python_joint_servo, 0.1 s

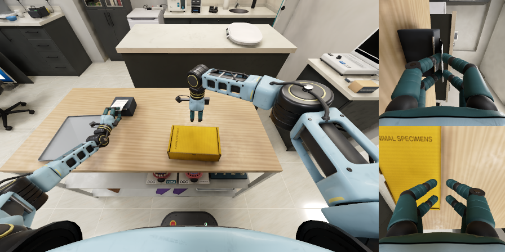R joints 90 9 -102 61 96 -80 54, 556 -32 145, 0 0 -100, 100 -3 0, 16, tips 19 -16 131, 19 16 131, -19 15 131, -19 -16 131. L joints 27 51 -50 66 -98 -24 -17, 660 425 92, 100 0 -7, 7 0 100, 0, tips 19 5 130, 19 -5 130, -19 -4 129, -19 8 129. Torso joints 753. Base. Head 0 52. Camera 130 2 626, 61 0 -79, 0 -100 0
right.servo_j([1.578, 0.155, -1.775, 1.069, 1.673, -1.395, 0.935])
right.gripper.move(0.016)
right.move_thumb(0.019, -0.016, 0.131)
right.move_index(0.019, 0.016, 0.131)
right.move_middle(-0.019, 0.015, 0.131)
right.move_ring(-0.019, -0.016, 0.131)
left.servo_j([0.464, 0.884, -0.867, 1.143, -1.716, -0.420, -0.303])
left.gripper.move(0.000)
left.move_thumb(0.019, 0.005, 0.130)
left.move_index(0.019, -0.005, 0.130)
left.move_middle(-0.019, -0.004, 0.129)
left.move_ring(-0.019, 0.008, 0.129)
torso.move(0.753)
base.move(0.000, 0.000, 0.000)
head.move(-0.002, 0.909)

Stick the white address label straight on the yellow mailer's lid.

right.servo_j([1.578, 0.155, -1.776, 1.068, 1.673, -1.395, 0.934])
right.move_middle(-0.019, 0.016, 0.131)
left.servo_j([0.338, 0.974, -0.711, 1.437, -1.252, -0.362, -0.806])
left.move_thumb(0.019, -0.010, 0.122)
left.move_index(0.019, 0.017, 0.117)
left.move_middle(-0.019, 0.016, 0.118)
left.move_ring(-0.019, -0.010, 0.119)
